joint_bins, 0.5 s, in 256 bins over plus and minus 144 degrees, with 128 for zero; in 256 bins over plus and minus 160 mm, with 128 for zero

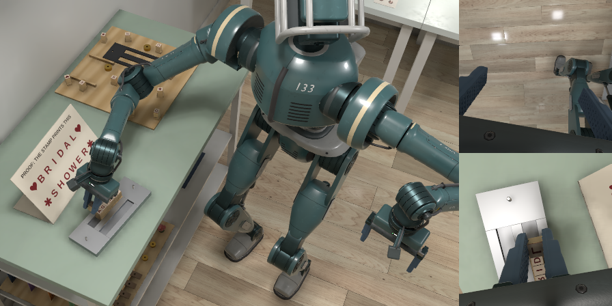R joints 50 38 -47 86 -137 89 24, 575 -280 92, 32 -9 -94, 11 -98 14, 17. L joints -38 84 65 120 100 -115 27, 296 434 302, 0 0 -100, 0 -100 0, 110. Torso joints 379. Base. Camera 1044 499 1456, -50 -35 -79, -63 78 5

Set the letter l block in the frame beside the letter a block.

127 127 127 125 126 125 128 0 128 128 128 128 128 128 128 255 128 128 128 128
